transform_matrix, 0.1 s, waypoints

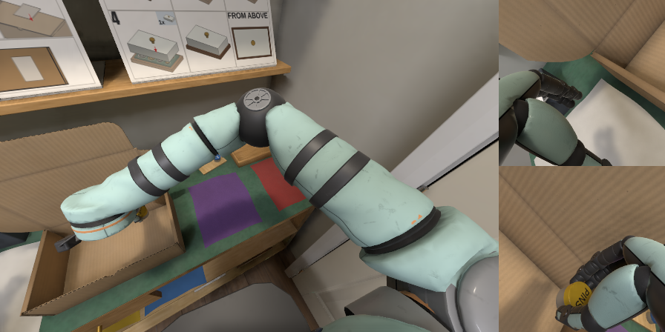R 434 160 115, 0 -1 -100, 99 15 0, 22, tips 13 21 104, 17 54 105, 3 56 105. L 346 442 119, 0 0 -100, -100 0 0, 81, tips 13 10 103, 18 -89 104, 3 -89 105. Base. Head -20 40. Camera 150 -26 544, 61 -27 -74, -34 -94 5
right matrix: -0.147 0.989 -0.004 0.434 0.989 0.147 -0.008 0.160 -0.007 -0.005 -1.000 0.115; gripper: 0.022; thumb: 0.013 0.021 0.104; index: 0.017 0.054 0.105; middle: 0.003 0.056 0.105
left matrix: -0.001 -1.000 -0.003 0.346 -1.000 0.001 -0.001 0.442 0.001 0.003 -1.000 0.119; gripper: 0.081; thumb: 0.013 0.010 0.103; index: 0.018 -0.089 0.104; middle: 0.003 -0.089 0.105
base: 0.000 0.000 0.000
head: -0.352 0.698

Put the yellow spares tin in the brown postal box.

right matrix: -0.179 0.984 0.003 0.435 0.984 0.179 -0.001 0.191 -0.002 0.003 -1.000 0.077; gripper: 0.007; thumb: 0.014 0.036 0.100; index: 0.017 0.047 0.103; middle: 0.003 0.050 0.102
left matrix: -0.001 -1.000 -0.001 0.346 -1.000 0.001 -0.001 0.441 0.001 0.001 -1.000 0.119
head: -0.341 0.689
